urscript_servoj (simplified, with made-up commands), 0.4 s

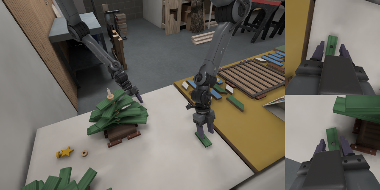R joints -14 11 -71 64 13 -7 -3, 82 90 39, 29 59 -75, 90 -44 0, 52. L joints -30 46 -30 79 15 -29 85, 201 509 66, 37 33 -87, 67 -74 0, 52. Torso joints 682. Base. Camera 610 333 696, -66 -26 -70, -31 95 -6
right: servoj([-0.2436, 0.1855, -1.2469, 1.1108, 0.2185, -0.1259, -0.0440])
right: rq_move(115)
left: servoj([-0.5150, 0.7952, -0.5157, 1.3822, 0.2532, -0.5106, 1.4852])
left: rq_move(114)
set_torso([0.682])
set_base([0.000, 0.000, 0.0000])

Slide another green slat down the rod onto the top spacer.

right: servoj([-0.2257, 0.1440, -1.2442, 0.9802, 0.2078, 0.0077, -0.0257])
set_base([0.000, 0.000, -0.0001])
